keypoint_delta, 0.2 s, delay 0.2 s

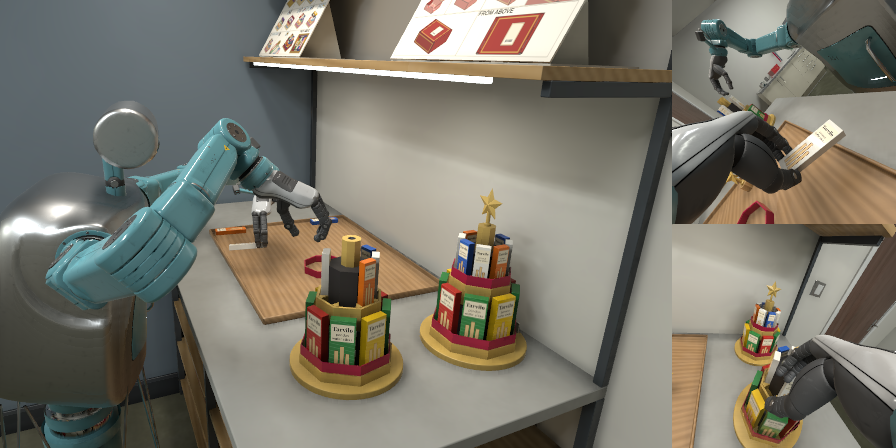R -45 308 867, 19 92 34, 95 -7 -32, 33, tips 15 22 125, 22 70 125, 4 71 125. L -190 476 1239, 6 97 -25, -11 25 96, 22, tips 15 -27 125, 21 -63 126, 4 -65 125. Base. Camera 568, 1 32 95, 100 -3 0

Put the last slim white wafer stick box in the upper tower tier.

R503505523485491520486507500t500499500i500500500m500500500 L515491489499493465512497499t502487497i499509498m500502499 B500500500
